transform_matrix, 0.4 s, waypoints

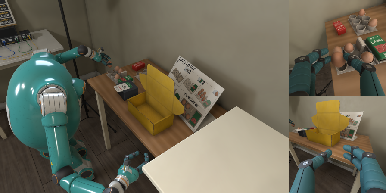R 306 -532 111, 81 57 -12, 58 -81 9, 28, tips 0 -23 145, 12 22 147, -12 22 147. L 456 342 120, 78 7 -62, -9 -97 -22, 33, tips 0 23 146, 12 -31 147, -12 -23 147. Base. Camera 67 -1056 916, 35 70 -62, 89 -45 0
right matrix: 0.046 0.583 0.811 0.306 0.144 -0.807 0.572 -0.532 0.988 0.090 -0.122 0.111; gripper: 0.028; thumb: 0.000 -0.023 0.145; index: 0.012 0.022 0.147; middle: -0.012 0.022 0.147
left matrix: 0.621 -0.088 0.779 0.456 -0.228 -0.971 0.072 0.342 0.750 -0.222 -0.623 0.120; gripper: 0.033; thumb: 0.000 0.023 0.146; index: 0.012 -0.031 0.147; middle: -0.012 -0.023 0.147
base: 0.000 0.000 0.000

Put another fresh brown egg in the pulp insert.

right matrix: 0.046 0.583 0.811 0.306 0.144 -0.807 0.573 -0.532 0.988 0.090 -0.121 0.111; thumb: 0.000 -0.023 0.146
left matrix: 0.622 -0.088 0.778 0.456 -0.228 -0.971 0.072 0.342 0.749 -0.222 -0.624 0.100; gripper: 0.018; thumb: 0.000 0.015 0.144; middle: -0.012 -0.008 0.142
